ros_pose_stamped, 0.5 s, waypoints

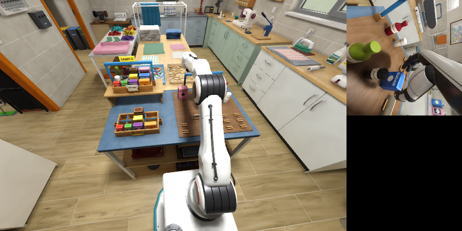R 627 -167 123, -52 0 -85, 0 -100 0, 86, tips 21 13 176, 33 120 178, 9 120 178, -14 57 94, -31 55 85. Base. Camera 19 147 686, 64 -7 -76, -11 -99 0
pose: {position: {x: 0.6267, y: -0.1667, z: 0.1228}, orientation: {x: 0.963, y: 0.000, z: -0.270, w: 0.000}}
gripper: {position: 0.0862}
thumb: {thumb_x: 0.0211, thumb_y: 0.0127, thumb_z: 0.1764}
index: {index_x: 0.0335, index_y: 0.1199, index_z: 0.1780}
middle: {middle_x: 0.0089, middle_y: 0.1204, middle_z: 0.1776}
ring: {ring_x: -0.0139, ring_y: 0.0571, ring_z: 0.0937}
little: {little_x: -0.0306, little_y: 0.0550, little_z: 0.0849}
base: {forward: 0.0000, left: 0.0000, turn_left: 0.000}

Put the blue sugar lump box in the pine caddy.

pose: {position: {x: 0.6216, y: -0.1666, z: 0.1312}, orientation: {x: 0.967, y: 0.102, z: -0.233, w: 0.028}}
gripper: {position: 0.0495}
thumb: {thumb_x: 0.0212, thumb_y: 0.0315, thumb_z: 0.1765}
index: {index_x: 0.0335, index_y: 0.0992, index_z: 0.1780}
middle: {middle_x: 0.0089, middle_y: 0.0989, middle_z: 0.1777}
ring: {ring_x: -0.0139, ring_y: 0.0572, ring_z: 0.0933}
little: {little_x: -0.0303, little_y: 0.0550, little_z: 0.0850}
base: {forward: -0.0001, left: 0.0001, turn_left: 0.000}
